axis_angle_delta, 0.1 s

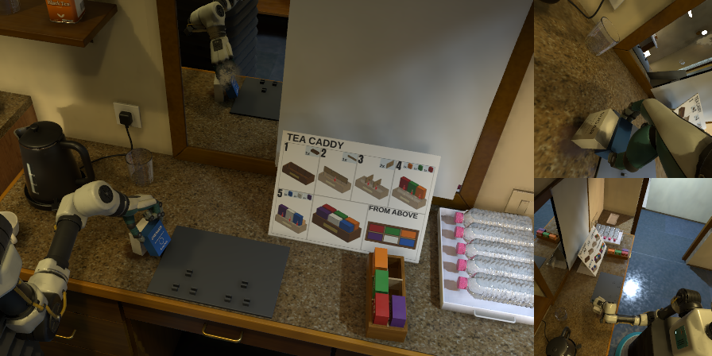R 483 -305 88, -10 -33 -94, 93 -37 3, 59, tips 15 10 125, 23 83 125, 6 84 125, -10 40 61, -21 40 55. Base. Camera -527 -635 1230, 73 2 -68, 5 -100 3

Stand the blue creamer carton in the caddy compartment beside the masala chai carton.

position: 0.0 -0.2 3.6; rotation: 0.11 0.07 0.99 0.5; gripper: 4.4; thumb: 0.1 2.0 -0.2; index: -0.1 -1.2 -0.1; middle: 0.0 -0.9 -0.2; ring: 0.0 0.1 -0.3; little: 0.0 0.0 -0.2
base: 0.0 0.0 0.0
